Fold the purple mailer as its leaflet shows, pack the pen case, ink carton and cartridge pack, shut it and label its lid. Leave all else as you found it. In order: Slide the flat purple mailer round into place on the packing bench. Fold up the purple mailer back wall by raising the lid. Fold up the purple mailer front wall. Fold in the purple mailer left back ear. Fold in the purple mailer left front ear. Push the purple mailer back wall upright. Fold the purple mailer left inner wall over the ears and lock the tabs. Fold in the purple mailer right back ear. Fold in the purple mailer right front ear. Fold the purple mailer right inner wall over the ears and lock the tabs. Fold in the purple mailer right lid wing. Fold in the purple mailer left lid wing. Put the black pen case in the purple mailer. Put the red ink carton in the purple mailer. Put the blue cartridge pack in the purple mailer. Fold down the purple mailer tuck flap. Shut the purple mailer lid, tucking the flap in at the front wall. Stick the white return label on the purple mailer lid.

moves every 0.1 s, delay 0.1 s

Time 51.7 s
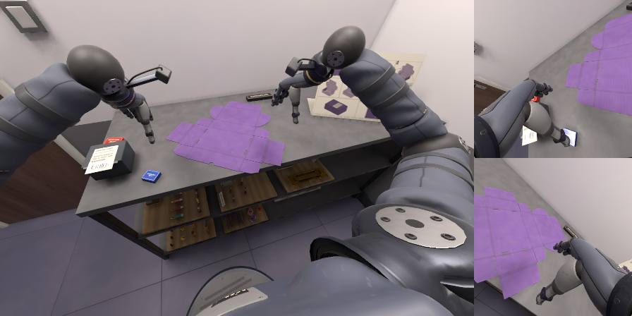C548 R539570368500600500459500591096t515488623i521606624m504606625r487607622l472604602e610563312 L433573348500600500541500409096t515512623i521394624m504394625r487393622l472396602e389552272 E476548

hold
R499500500
R496500498499500502500
R491501496498500505500
R485502494496499508500e500500500
R479502491494499511500e500500500
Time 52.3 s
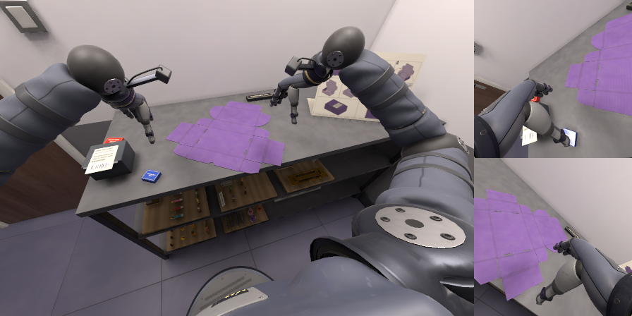C548 R537570367496600499459500591096t515488623i521606624m504606625r487607622l472604602e609563312 L433573348500600500541500409096t515512623i521394624m504394625r487393622l472396602e389552272 E476548

R474501488492499514500e500501500
R469501484489500517500e497502502
R465499480485500519500e498502502
R462496477482501522500e499502501
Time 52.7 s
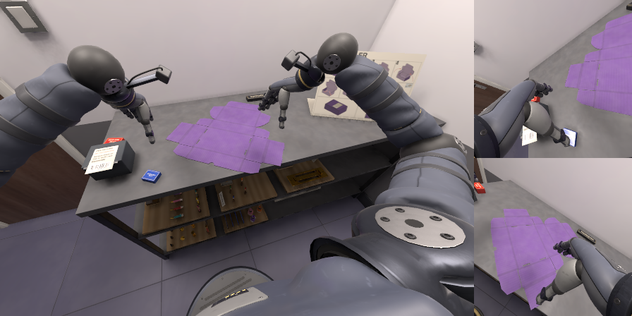C548 R525571362477596486458503591096t515488623i521606624m504606625r487607622l472604602e609564313 L433573348500600500541500409096t515512623i521394624m504394625r487393622l472396602e389552273 E476548

R460492474479502524500e499502501
R460487472474502526500e497504502
R460480471470503527500e496503503
R462475471465505527500e499502501
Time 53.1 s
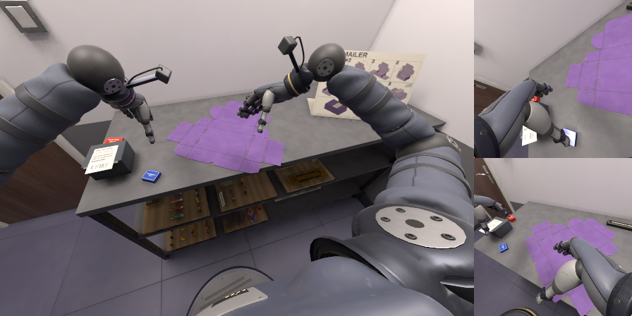C548 R507567349445573460457516589096t515488623i521606624m504606625r487607622l472604602e608565314 L433573348500600500541500409096t515512623i521394624m504394625r487393622l472396602e389552272 E476548

R466470474459506527500e497502502
R470465479454507526500e497504502
R475462486450507525500e497504502
R480461496446507523500e496504503
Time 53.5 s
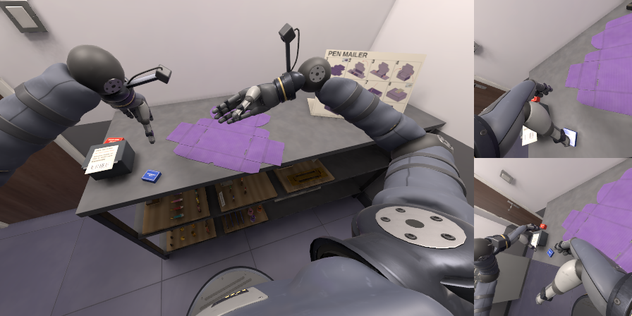C548 R491552337422514439451547573096t515488623i521606624m504606625r487607622l472604602e606566315 L433573348500600500541500409096t515512623i521394624m504394625r487393622l472396602e389552272 E476548

R485464507441507522500e495505503
R489469517437507520500e495504503
R492476527434506518500e496504503
R495484536432506518500e494504504
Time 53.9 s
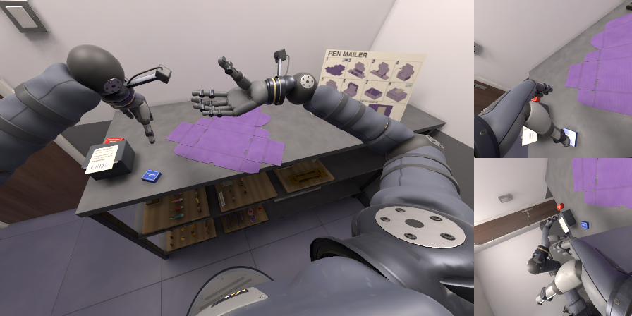C548 R483533341424443469436573524096t515488623i521606624m504606625r487607622l472604602e605568316 L433573348500600500541500409096t515512623i521394624m504394625r487393622l472396602e389552272 E476548

R496495543429506517500
R497506545428506516500
R498515543430507516500
R498522537433507516500
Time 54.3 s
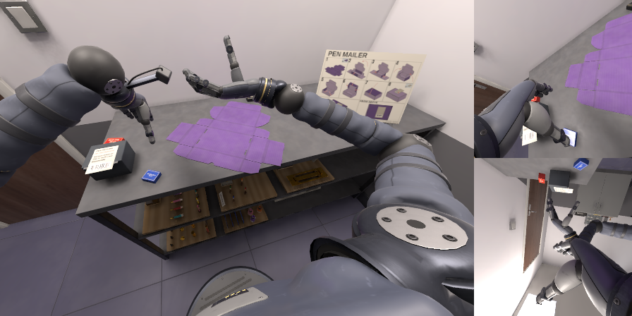C548 R482530362443433548418544463096t515488623i521606624m504606625r487607622l472604602e602569318 L433573348500600500541500409096t515512623i521394624m504394625r487393622l472396602e389552272 E476548

R497525529436507515500
R497527521439508514500e491491510
R497528513443510513500e490489511
R498528505448512512500e490491510
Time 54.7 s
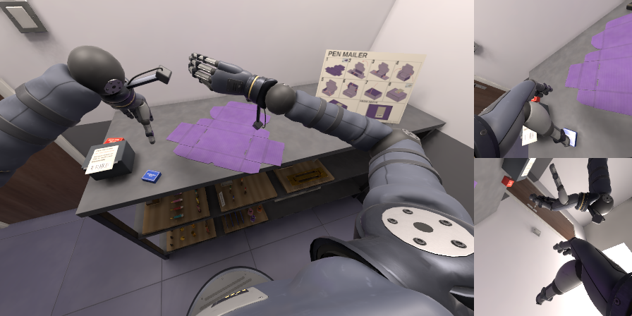C548 R482543377460495592410481460096t515488623i521606624m504606625r487607622l472604602e597568322 L433573348500600500541500409096t515512623i521394624m504394625r487393622l472396602e389552272 E476548

R499527499451513511500e488490510
R500525494455513510500e489488509
R501524490459514508500e491488508
R502522486462515506500e489487508
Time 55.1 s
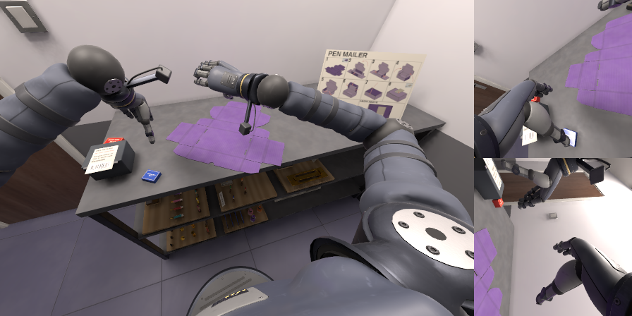C548 R482557377472556578413450505096t515488623i521606624m504606625r487607622l472604602e593563327 L433573348500600500541500409096t515512623i521394624m504394625r487393622l472396602e389552272 E476548

R504519484466516504500e491488507
R505517483470515502500e492488506
R506515482474515501500e493488505
R507512484478514500500e494491504
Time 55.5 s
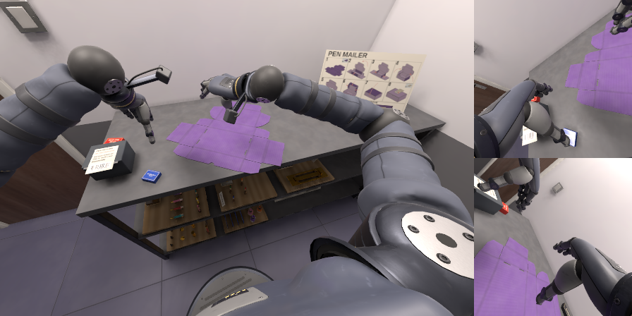C548 R484568369481587545423458548096t515488623i521606624m504606625r487607622l472604602e589558330 L433573348500600500541500409096t515512623i521394624m504394625r487393622l472396602e389552272 E476548

R507509485481513499500e494491504
R506508486484511498500e495493504
R506506489488509498500e494494503
R505504492491508498500e496494503
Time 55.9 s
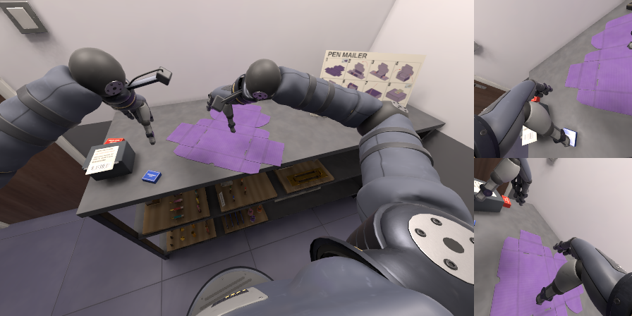C548 R487573361488597521435477572096t515488623i521606624m504606625r487607622l472604602e586555331 L433573348500600500541500409096t515512623i521394624m504394625r487393622l472396602e389552272 E476548

R504502494494506499500
R502501496496503499500
R501500498
R500500499
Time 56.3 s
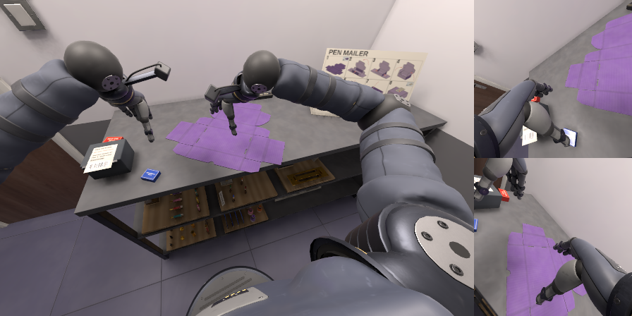C548 R489573358492599511441486580096t515488623i521606624m504606625r487607622l472604602e585551332 L433571349500600500541500409096t515512623i521394624m504394625r487393622l472396602e389551273 E476548

R500500499500500500500
hold
L499500499
L490500487502503501500
L476501471504507501500
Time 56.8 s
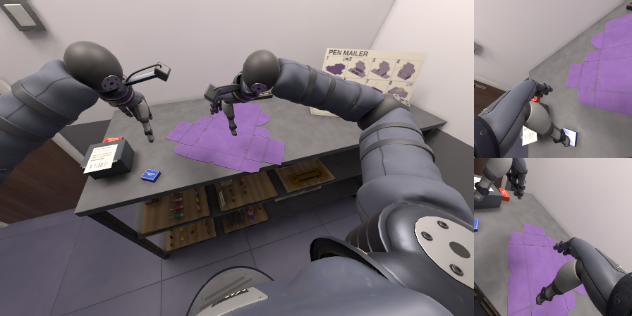C548 R489573357492599511442486580096t515488623i521606624m504606625r487607622l472604602e585551332 L433571348500600500540500408096t515512623i521394624m504394625r487393622l472396602e389551272 E476548

L467502461505509501500
L465502459506509502500
L467502460506509502500
L468502461505509502500e472507439
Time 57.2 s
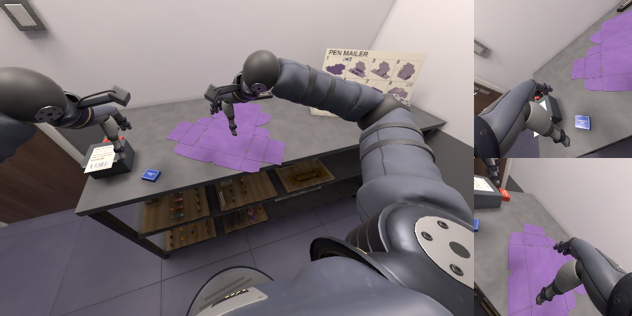C548 R489573358492599511441486580096t515488623i521606624m504606625r487607622l472604602e585551332 L419572332498600509528510404096t515512623i521394624m504394625r487393622l472396602e375556255 E476548

L477502472503506501500e482502454
L490501488
hold
hold
